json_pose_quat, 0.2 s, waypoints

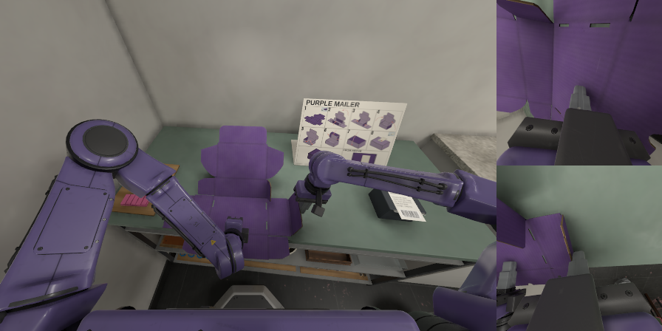R 397 -186 922, -6 10 -99, -5 -99 -9, 0. L 371 40 865, 70 -6 -72, -71 6 -70, 0. Base. Head 0 49. Camera 126 1 1456, 66 0 -75, 0 -100 0
{"right": {"position": [0.397, -0.186, 0.922], "rotation": [0.048, -0.998, 0.025, 0.033], "gripper": 0.000}, "left": {"position": [0.371, 0.040, 0.865], "rotation": [0.255, -0.627, 0.682, -0.277], "gripper": 0.000}, "base": [0.000, 0.000, 0.000], "head": [0.001, 0.850]}

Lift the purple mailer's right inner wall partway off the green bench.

{"right": {"position": [0.396, -0.204, 0.945], "rotation": [0.002, -1.000, 0.027, 0.003]}, "left": {"position": [0.371, 0.039, 0.858], "rotation": [0.247, -0.628, 0.687, -0.271]}}
